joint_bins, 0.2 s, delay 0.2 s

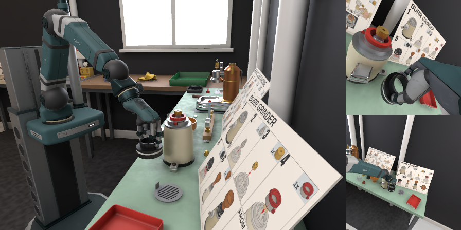R joints 1 20 102 21 0, 646 6 912, 0 0 -100, 100 -1 0, 34, tips 15 12 125, 16 78 125, 6 44 67. Torso joints 484. Base. Camera 1123 -459 1225, -60 73 -33, 78 63 -2

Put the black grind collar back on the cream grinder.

124 122 109 152 128 51 128 128 128 128 128 128 128 128 127 128 128 128 128
